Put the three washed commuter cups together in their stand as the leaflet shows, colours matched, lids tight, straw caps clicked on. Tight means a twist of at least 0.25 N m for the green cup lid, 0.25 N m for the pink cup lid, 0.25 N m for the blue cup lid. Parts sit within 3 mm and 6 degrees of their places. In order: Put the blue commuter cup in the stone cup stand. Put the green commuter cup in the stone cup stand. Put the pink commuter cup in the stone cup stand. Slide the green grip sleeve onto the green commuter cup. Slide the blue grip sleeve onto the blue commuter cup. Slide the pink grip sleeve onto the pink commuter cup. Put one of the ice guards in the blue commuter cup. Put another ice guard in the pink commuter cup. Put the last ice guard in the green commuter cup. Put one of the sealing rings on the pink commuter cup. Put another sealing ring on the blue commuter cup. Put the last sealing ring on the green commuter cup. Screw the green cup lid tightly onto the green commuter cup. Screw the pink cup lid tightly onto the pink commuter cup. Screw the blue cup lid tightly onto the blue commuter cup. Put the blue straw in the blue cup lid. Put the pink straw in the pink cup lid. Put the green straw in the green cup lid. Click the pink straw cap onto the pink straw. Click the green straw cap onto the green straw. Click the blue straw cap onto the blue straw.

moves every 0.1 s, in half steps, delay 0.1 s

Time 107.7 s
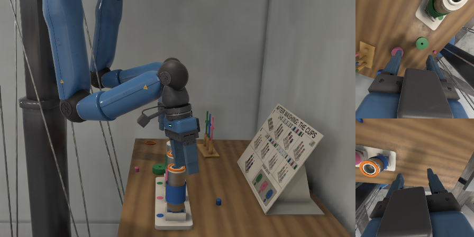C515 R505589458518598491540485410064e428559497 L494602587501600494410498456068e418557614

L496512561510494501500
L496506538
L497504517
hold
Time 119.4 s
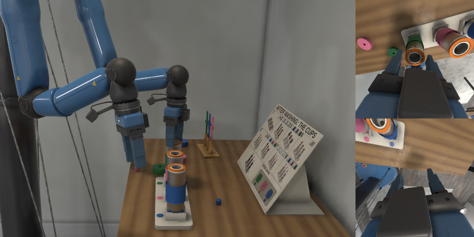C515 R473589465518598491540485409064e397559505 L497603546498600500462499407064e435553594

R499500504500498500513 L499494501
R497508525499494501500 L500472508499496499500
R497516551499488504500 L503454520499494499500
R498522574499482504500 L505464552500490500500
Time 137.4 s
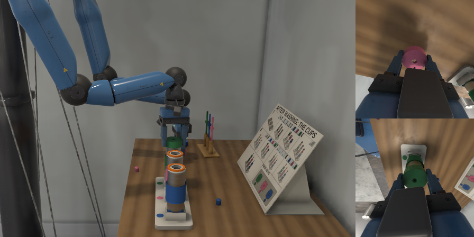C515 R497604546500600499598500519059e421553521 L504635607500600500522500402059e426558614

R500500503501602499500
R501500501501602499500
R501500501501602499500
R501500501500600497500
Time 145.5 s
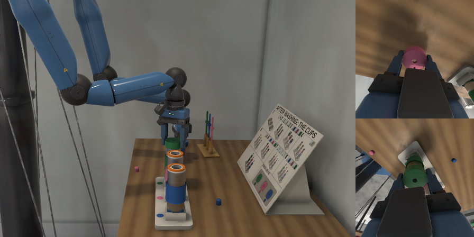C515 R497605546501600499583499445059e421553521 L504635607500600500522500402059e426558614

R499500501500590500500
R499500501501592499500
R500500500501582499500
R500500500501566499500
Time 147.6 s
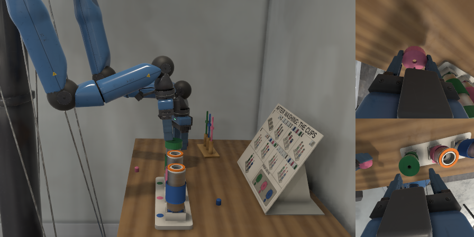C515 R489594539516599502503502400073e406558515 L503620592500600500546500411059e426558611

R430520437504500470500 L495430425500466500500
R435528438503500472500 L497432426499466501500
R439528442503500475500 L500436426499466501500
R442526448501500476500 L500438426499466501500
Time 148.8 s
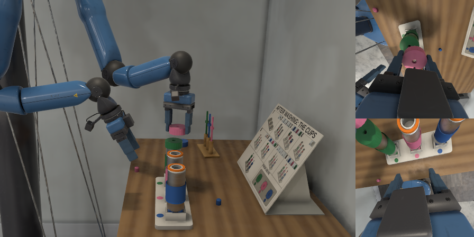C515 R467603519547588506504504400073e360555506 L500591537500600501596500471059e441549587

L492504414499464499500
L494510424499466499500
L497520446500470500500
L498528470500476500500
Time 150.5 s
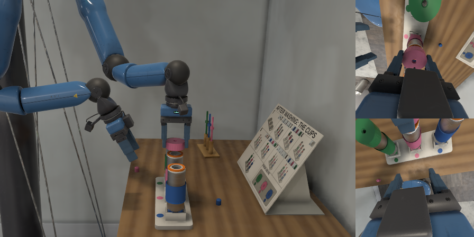C515 R466603519547588506504504400073e359555506 L498596518501600500600499503059e444543576

L501524501
L500522500
L500520500
L500516500
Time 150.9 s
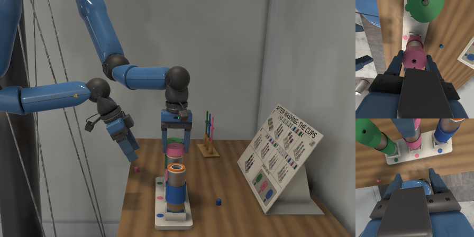C515 R466603519547588506504504400073e359555506 L498601519500600501600500503059e444543577

L500508500
hold
hold
L500502500500542500500
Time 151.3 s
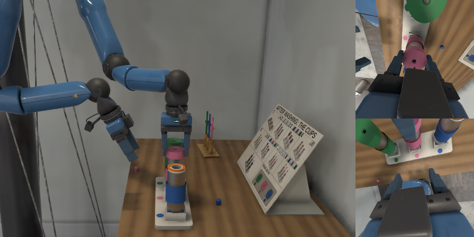C515 R466603519547588506504504400073e359555506 L498603518500600500600500503059e444543577

L500504500500584500500
L500504500500598500500
L499504501500600500500
L499504501500600500500
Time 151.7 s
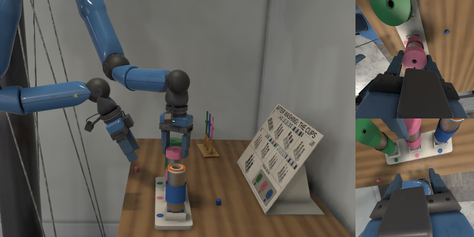C515 R466603519547588506504504400073e359555506 L498603519500600500579500439059e444543577

L500504500500600500500
L500504500500600500500
L500502500500602500500
L499502501500602500500
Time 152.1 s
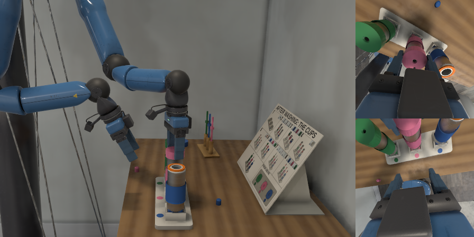C515 R466603519547588506504504400073e359555506 L498603518500600500514500401059e444543577

L499502501500600500500
L500502500501598499500
L500502500501598499500
L501502501500600500500
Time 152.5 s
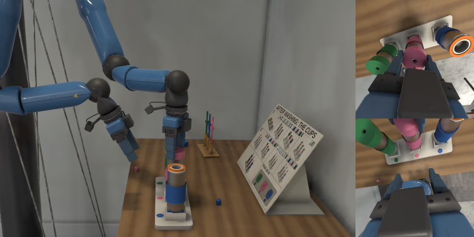C515 R466603519547588506504504400073e359555506 L498603518500600500441500419059e444543577

L501502501500600500500
L500502500501598499500
L500502500501598499500
L501502501501600499500
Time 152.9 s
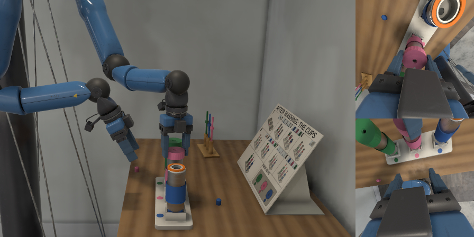C515 R466603519547588506504504400073e359555506 L498603518500600500404500473059e444543577

L500502503501600499500
L500502503501598499500
L501502501501598499500
L501502501501600499500
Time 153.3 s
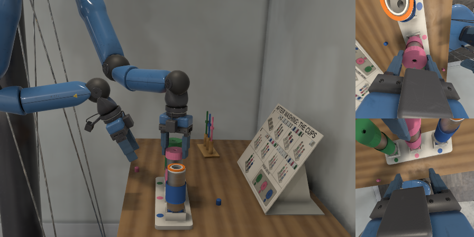C515 R466603518547588506504504400073e359555506 L498603518500600500412500547059e443543577

L501502501501600499500
L501502501501598499500
L501502501501598499500
L501502501501600499500
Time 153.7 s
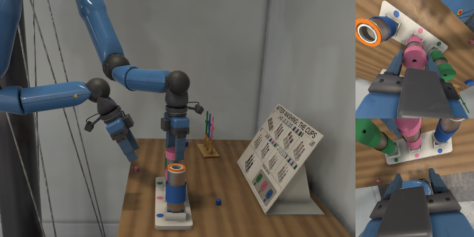C515 R466603518547588506504504400073e359555506 L498604518500600500478500597059e444543577

L501502501501600499500
L501502501500598500500
L501502501500592500500
L500502500501556499500
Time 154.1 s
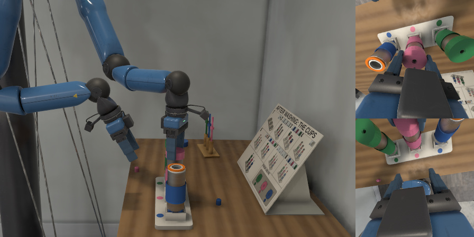C515 R466603519547588506504504400073e359555506 L498604518500600500550500587059e444543577

L500502500501520499500
hold
hold
L501502501500498500514
L501502501500498500511
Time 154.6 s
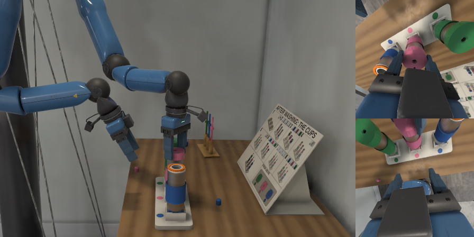C515 R466603519547588506504504400073e360555506 L498604518500600500557500582059e444543577

hold
hold
hold
hold
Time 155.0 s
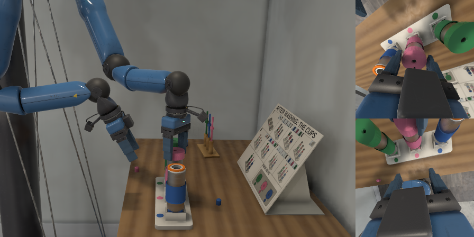C515 R466603519547588506504504400073e359555506 L498604519500600500557500582070e444543577

L499498499499492499500
L497498500499456499500
L499498501500418500500
L500500500500402500500
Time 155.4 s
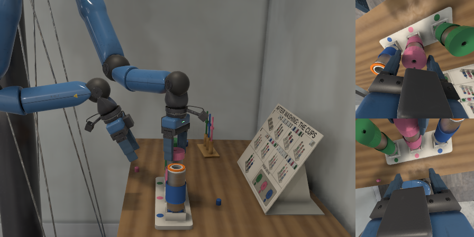C515 R466603519547588506504504400073e360555506 L498604518500600500536500593070e443543577

L500500500500400500500
L500500500500400500500
L500500500500398500500
L500500500500398500500
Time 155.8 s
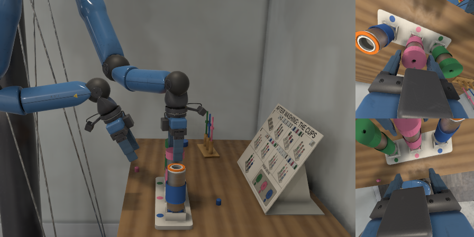C515 R466603519547588506504504400073e359555506 L498604518501600500461500592070e443543577

L500498500500400500500
L500498500500400500500
L500500500500398500500
L500500500500398500500
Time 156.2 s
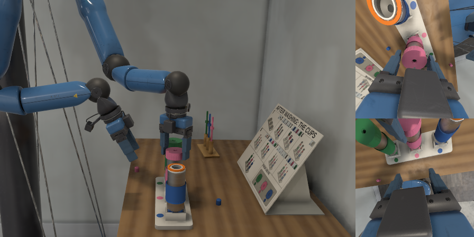C515 R466603519547588506504504400073e359555506 L498604518500600500407500537070e444543577

L500500500499400499500
L500498500499400499500
L499498501499398501500
L500500500499398501500
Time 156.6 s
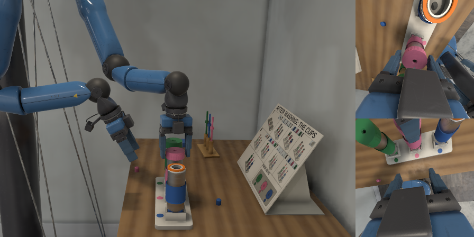C515 R466603519547588506504504400073e359555506 L498604518501600500408501462070e443543577

L500500500500400500500
L500500500500400500500
L500500500500398500500
L500500500500398500500
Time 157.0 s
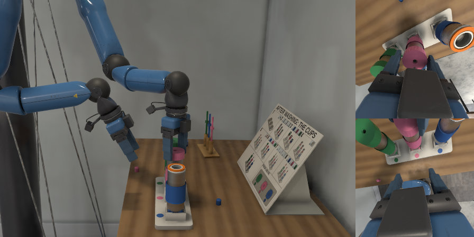C515 R466603519547588506504504400073e359555506 L498604518500600500462500408070e444543577

L500498500500400500500
L500498500499400499500
L500500500499398499500
L499500501499398501500
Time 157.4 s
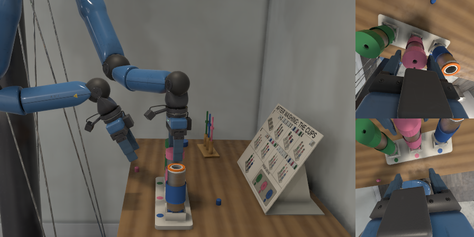C515 R466603519547588506504504400073e359555506 L498604518501600500538500407070e443543577

L499500501499400501500
L500500500500400500500
L500500500500398500500
L500498500500398500500
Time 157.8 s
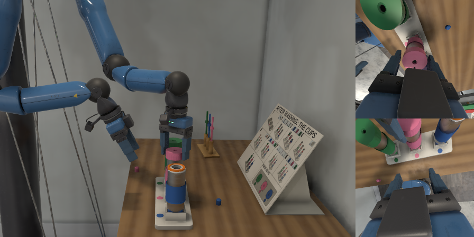C515 R466603519547588506504504400073e359555506 L498604519500600500592500461070e444543577

L500498500500400500500
L500500500500400500500
L500500500500406500500
L500500500499442499500
